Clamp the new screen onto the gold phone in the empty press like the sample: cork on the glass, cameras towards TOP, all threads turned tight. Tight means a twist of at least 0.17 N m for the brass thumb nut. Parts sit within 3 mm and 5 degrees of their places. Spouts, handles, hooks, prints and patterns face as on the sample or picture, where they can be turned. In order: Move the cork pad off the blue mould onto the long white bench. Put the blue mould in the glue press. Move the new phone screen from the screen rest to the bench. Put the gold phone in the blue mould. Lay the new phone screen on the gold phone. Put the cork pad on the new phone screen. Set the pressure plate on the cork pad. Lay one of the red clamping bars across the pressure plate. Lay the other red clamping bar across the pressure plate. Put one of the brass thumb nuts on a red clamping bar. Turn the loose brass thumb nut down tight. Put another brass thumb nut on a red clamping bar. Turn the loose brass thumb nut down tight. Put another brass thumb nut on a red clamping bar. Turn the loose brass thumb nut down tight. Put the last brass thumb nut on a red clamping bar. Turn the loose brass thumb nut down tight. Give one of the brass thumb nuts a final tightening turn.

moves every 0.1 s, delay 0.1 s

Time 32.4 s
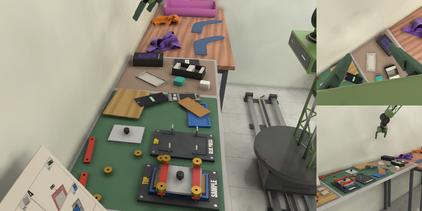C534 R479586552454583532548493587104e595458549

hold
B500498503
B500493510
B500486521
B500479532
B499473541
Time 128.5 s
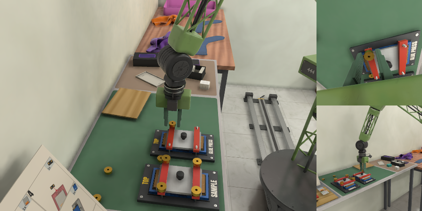C534 R510652439500600500600500501033e564488458

R500499500500460500500
R500500500500460500500
R500500500499460500500
R500500500499460500500
R500500500500460500500
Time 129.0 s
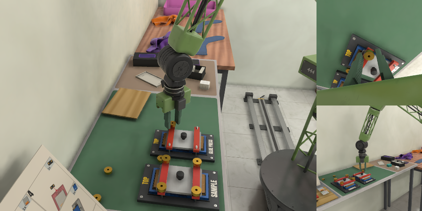C534 R510651439500600500571500570033e564487459

R500500500500460500500
R500500500500460500500
R500500500500460501500
R500500500500468500500
R500500500500484500500
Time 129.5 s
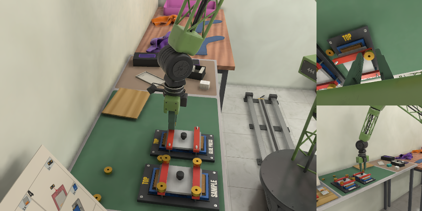C534 R510651439500600500505500600033e564487458

hold
hold
R500500500500500500488
hold
hold
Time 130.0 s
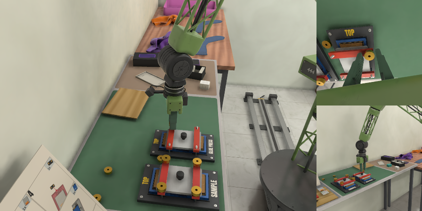C534 R510651439500600500496500600032e564487458

hold
hold
R500500500500500500496
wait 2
R500500500500517500500
R500500500500534500500
R500500500500540500500
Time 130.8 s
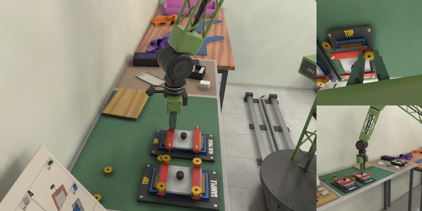C534 R510652439500600500506500600024e564487458

R500500500500540500500
R500500500500540500500
R500500500500540500500
R500500500500540500500
R500500500500540500500
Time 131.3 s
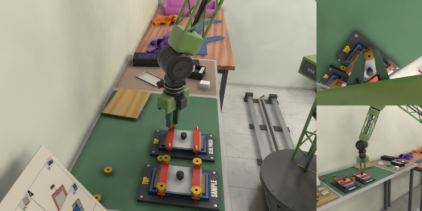C534 R510652439500600500578500562024e564487458

R500500500500540500500
R500500500500540500500
R500500500500540500500
R500500500500540500500
R500500500500540500500
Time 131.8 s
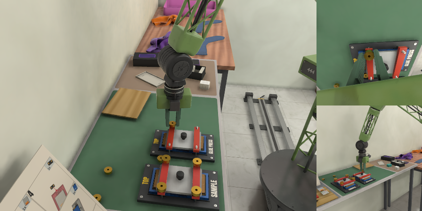C534 R510652439500600500600500499024e564488458

R500501500500540500500
R501501500500540500500
R501501500500540500500
R501501500500540500500
R501501500500540500500
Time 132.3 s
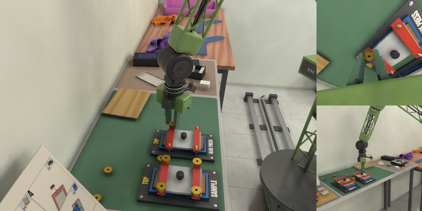C534 R510652439500600500566500425024e564488458

R501501500500540500500
R501501500500540500500
R501501500500540500500
R501501500500540500500
R501501500500540500500
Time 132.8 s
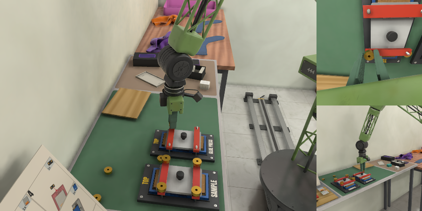C534 R510652439500600500504500400024e564488458

R501501500500540500500
R501501500500540500500
R501501500500540500500
R501501500500540500500
R501501499500540500500
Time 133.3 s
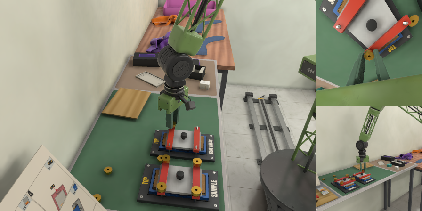C534 R510652439500600500428500430024e564488458

R501501499500540500500
R501501499500540500500
R501501500500540500500
R500501500500540500500
R500502499500540500500
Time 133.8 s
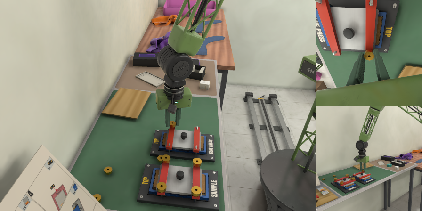C534 R510652439500600500400500499024e564488458

R500502499500540500500
R500502499500540500500
R500502499500540500500
R500502499500540500500
R500502500500535500510
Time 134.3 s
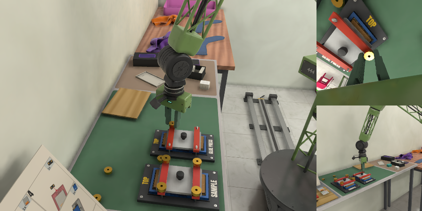C534 R510652439500600500427500568024e564488458

R500502500500520500509
hold
hold
R500499500500495500500
R500500500500479500500
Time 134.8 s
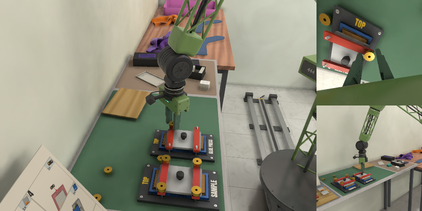C534 R510652439500600500446500584033e564488458

R500500500500465500500
R500500500500460500500
R500500500500460500500
R500500500500460500500
R500500500500459500500
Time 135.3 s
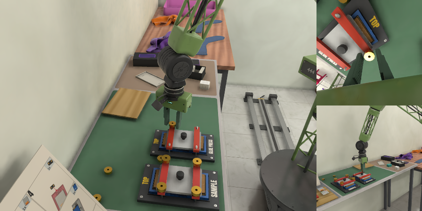C534 R510652439500600500406500533033e564488458

R500500500499459500500
R500500500499460500500
R500500500500460500500
R500500500500459500500
R500500500500459500500
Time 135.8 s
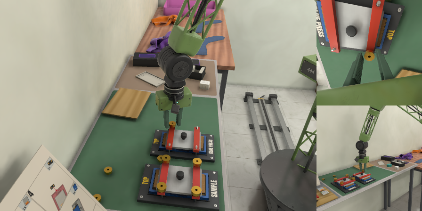C534 R510652439500600500409500458033e564488458

R500500500500460500500
R500500499500460500500
R500500500500459500500
R500500500500459500500
R500500500500460500500
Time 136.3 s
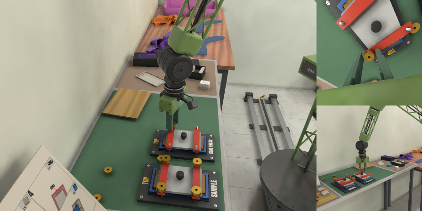C534 R510652439500600500464500407033e564488458

R500500500500460500500
R500500500500459500500
R500500500500459500500
R500500500500460500500
R500500500500460500500
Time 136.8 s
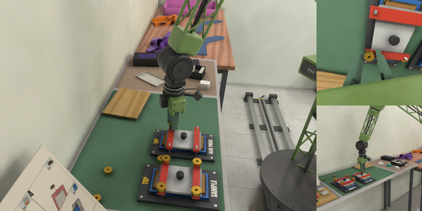C534 R510652439500600500540500408033e564488458

R500500500500459500500
R500500500500459500500
R500500500500460500500
R500500500500460500500
R500500500500459500500
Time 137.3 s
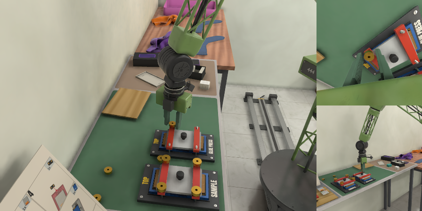C534 R510652439500600500589500454033e564488458

R500500500500459500500
R500500500500460500500
R500500500500460500500
R500500500500459500500
R500500500500459500500
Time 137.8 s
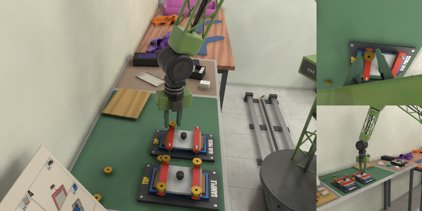C534 R510652439500600500593500537033e564488458

R500500500500460500500
R500500500500460500500
R500500500500459500500
R500500500500459500500
R500500500500460500500
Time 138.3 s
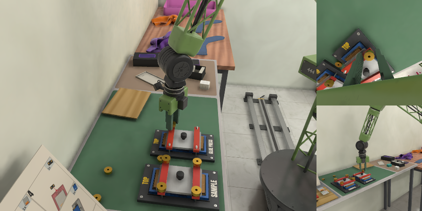C534 R510652439500600500541500591033e564488458

R500500500500460500500
R500500500500467500500
R500500500500483500500
hold
hold
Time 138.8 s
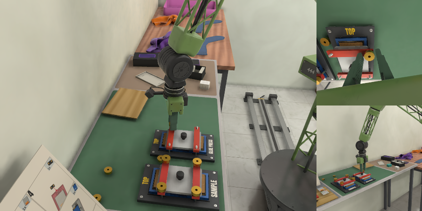C534 R510652439500600500489500599033e564488458

R500500500500501500488
hold
R500500500500500500500
hold
hold
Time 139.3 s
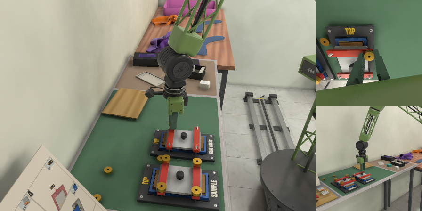C534 R510652439500600500489500599024e564488458

R500500500500500500496
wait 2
R500500500500517500500
R500500500500534500500
R500500500500540500500
R500500500500541500500
R500500500500541500500
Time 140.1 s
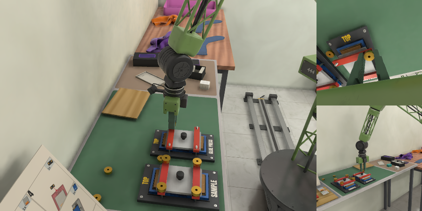C534 R510652439500600500536500593024e564488458

R500500500500540500500
R500500500500540500500
R500500500500541500500
R500500500500541500500
R500500500500540500500
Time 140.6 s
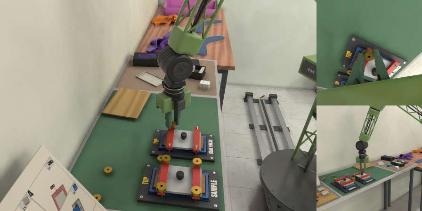C534 R510652439500600500588500548024e564488458

R500500500500540500500
R500500500500541500500
R500500500500541500500
R500500500500540500500
R500500500500540500500
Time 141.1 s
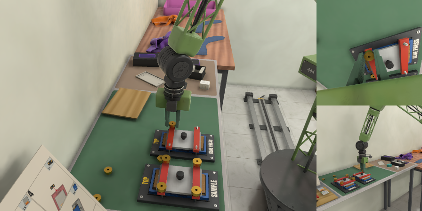C534 R510652439500600500594500466024e564488458

R501500500500541500500
R501500500500541500500
R501500500500540500500
R501500500500540500500
R501500500500541500500
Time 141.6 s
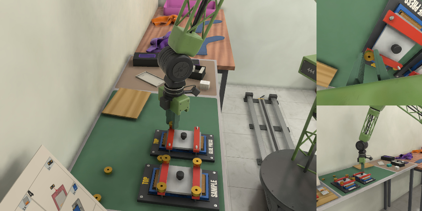C534 R510652439500600500544500410024e564488458

R501500500500541500500
R501500500500540500500
R501500500500540500500
R501500500500541499500
R501500500500541499500
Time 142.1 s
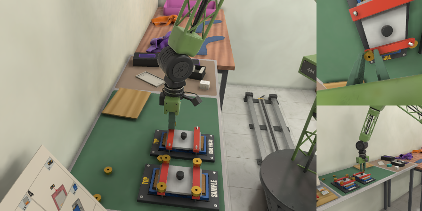C534 R510652439500600500469500405024e563488458

R501500500500540500500
R501500500500540500500
R501500500500541500500
R501500499500541500500
R501500499500540500500
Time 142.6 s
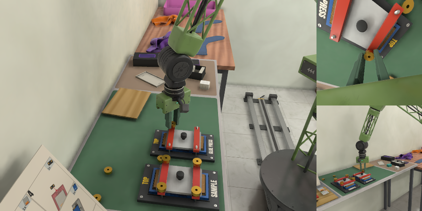C534 R510652439500600500411500454024e563488458

R501500500500540500500
R500500500500541500500
R500500499500541500500
R500500499500540500500
R500500499500540500500
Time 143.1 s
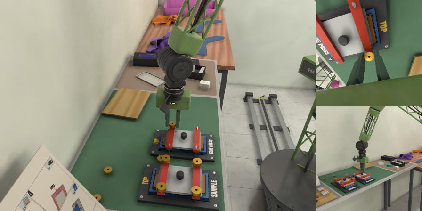C534 R510652439500600500404500528024e563488458

R500500500500541500500
R500500500500541500500
R500500499500535500510
R500500499500520500509
hold
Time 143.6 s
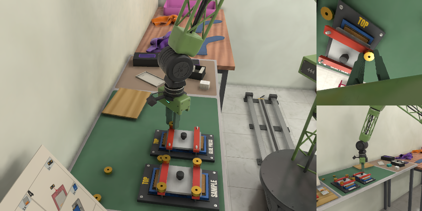C534 R510652439500600500442500581025e563488458

hold
R500500500500495500500
R500500500500480500500
R500500500500466500500
R500500500500461500500
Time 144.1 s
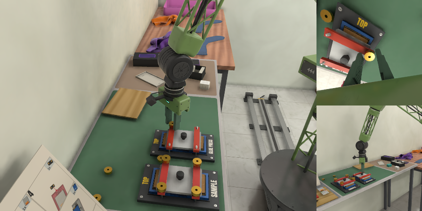C534 R510652439500600500430500572033e564488458

R500500500500460500500
R500500500500460500500
R500500500500461500500
R500500500500461500500
R500500500500460500500
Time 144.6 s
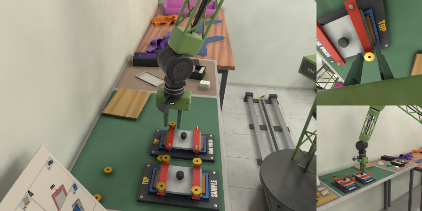C534 R510652439500600500401500512033e564488458

R500500500500460500500
R500500500500460500500
R500500500500460500500
R500500500500461500500
R500500500500461500500
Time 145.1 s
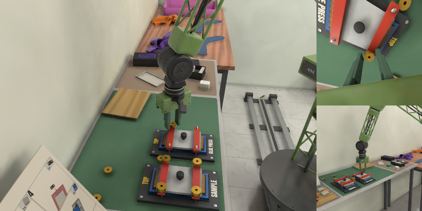C534 R510652439500600500424500435033e564488458

R500500500500461500500
R500500500500474500500
R500500500500490500500
hold
R500500500500500500488
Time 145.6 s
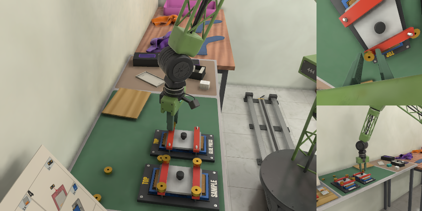C534 R510652439500600500461500408033e564488458

hold
hold
R500500500
hold
R500500500500500500496
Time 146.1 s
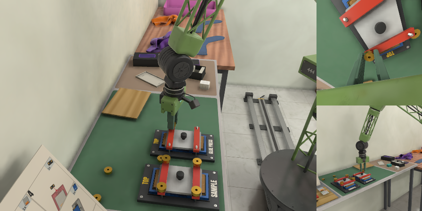C534 R510653439500600500461500408024e563488458

hold
hold
R500500500500517500500
R500500500500535500500
R500500500500540500500
R500500500500540500500
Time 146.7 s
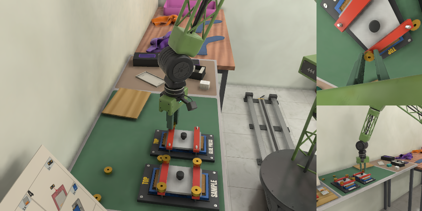C534 R510653439500600500433500426024e563488458

R500500500500541500500
R500500500500541500500
R500500500500540500500
R500500500500540500500
R500500500500541500500
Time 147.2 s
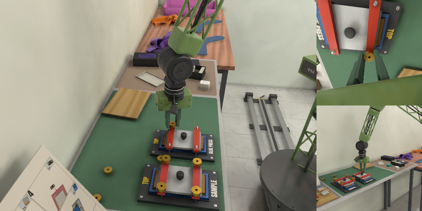C534 R510653439500600500400500493024e563488458

R500500500500538500500
R501500500500524500500
hold
hold
hold
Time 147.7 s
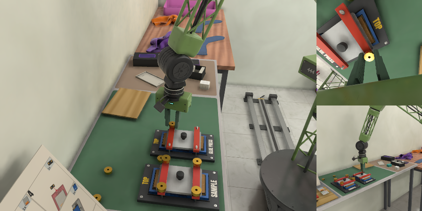C534 R510653439500600500407500537024e563488458

R501500501500499500510
R501500500500499500509
hold
R500500500
hold
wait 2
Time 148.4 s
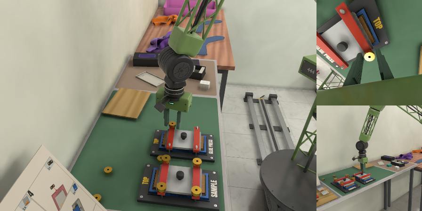C534 R510653439500600500407500536033e563488458

R499491500
R497482498500496500500
R491481492500483500500
R483487486500471499500
R479494482500465500500
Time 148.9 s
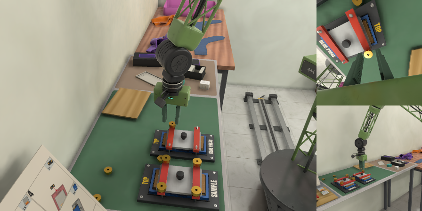C534 R507646437500600500402500520033e566485458

R479500481500463500500
R479504481500462500500
R478505482499462500500
R479503483499463500500
R479504482500463500500
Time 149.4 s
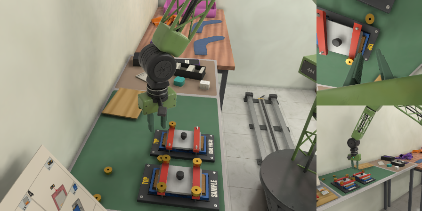C534 R495647426501600500416500445033e562493453

R478505482500462501500
R479504482500462501500
R479504482500463500500
R479504481500463500500
R479505482499463500500
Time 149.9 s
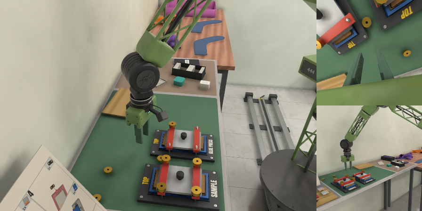C534 R484649417500600500466501406033e558500448

R479504482499463500500
R479504482500462500500
R478504482500462501500
R479505482499463501500
R479504482499463500500
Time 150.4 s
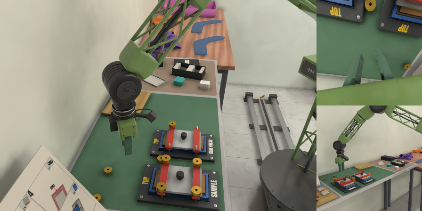C534 R471651406500600500542500409033e552513442

R479504482500462500500
R479505482500463501500
R481506484500467501500
R484508487500472500500
R490511491500481500500
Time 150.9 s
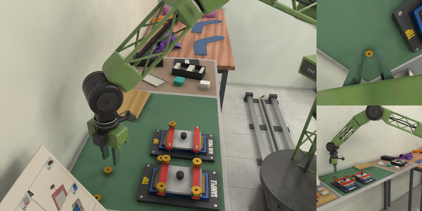C534 R462654398500600500586500449033e549524438

R495511495500491500500
R498506499500497500500
hold
R500499500499500501500
hold
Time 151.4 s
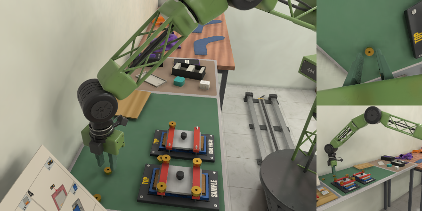C534 R460657396500600500592500461033e547530437

R500500500500500500500
hold
hold
R500507500
R500514500
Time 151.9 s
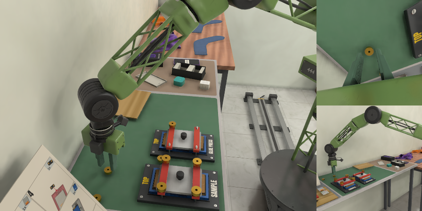C534 R460658396500600500592500461033e547530436

R500515500
R500509500
R500505500
R500505500
hold
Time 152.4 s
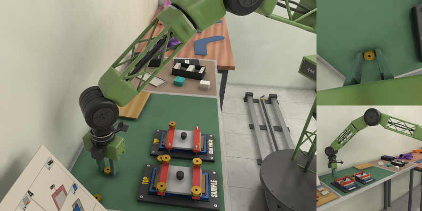C534 R460663396500600500592500461033e546533436

hold
R500500500500500500487
hold
hold
hold
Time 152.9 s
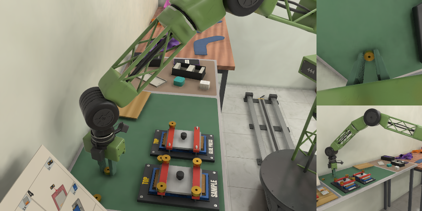C534 R460663396500600500592500461024e545534436

hold
R500500500500500500495
hold
hold
R500491500
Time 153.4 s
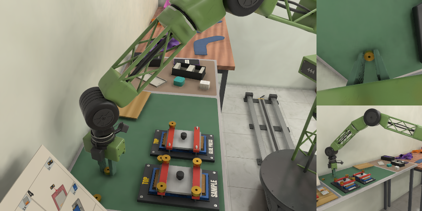C534 R460663396500600500592500461024e545534436

R501481501500499500500
R506469503500492500500
R512465505500483500500
R519472507500475500500
R524485509500469500500
